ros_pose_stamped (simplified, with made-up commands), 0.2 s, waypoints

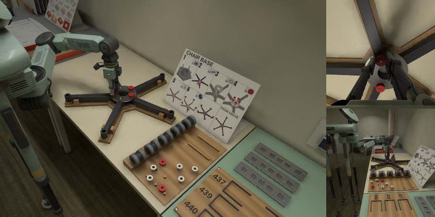R 575 -30 82, 0 0 -100, 80 60 0, 26. Base. Camera 40 -884 828, 55 51 -66, 71 -70 6
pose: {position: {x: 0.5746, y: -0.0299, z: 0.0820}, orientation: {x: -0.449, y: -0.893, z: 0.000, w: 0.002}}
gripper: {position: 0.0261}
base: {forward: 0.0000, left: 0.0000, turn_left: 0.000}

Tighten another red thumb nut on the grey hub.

pose: {position: {x: 0.5754, y: -0.0293, z: 0.0820}, orientation: {x: -0.457, y: -0.889, z: 0.000, w: 0.002}}
gripper: {position: 0.0363}
